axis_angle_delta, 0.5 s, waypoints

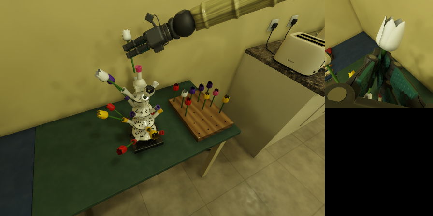R 998 29 404, 48 76 -44, 58 -65 -49, 5. Base. Camera 438 276 706, 55 -41 -72, -58 -82 3

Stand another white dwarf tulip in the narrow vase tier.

position: -0.6 0.0 -0.9; rotation: 0.43 -0.54 -0.72 1.0; gripper: 0.0
base: 0.0 0.0 0.0
